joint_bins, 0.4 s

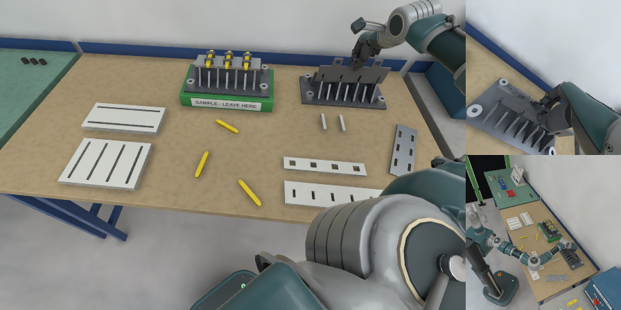R joints 108 101 -105 76 72 -53 21, 396 -729 125, 3 -5 -100, 75 -66 6, 1, tips 14 39 124, 23 54 125, 5 55 125, -10 43 56, -22 42 51. Torso joints 683. Base. Head -35 56. Camera 110 -49 542, 46 -32 -83, -57 -82 0

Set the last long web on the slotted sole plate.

125 129 124 129 128 134 130 0 128 128 128 128 128 128 128 128 128 128 128 128 128 128 128 128 128 128 128 128 128
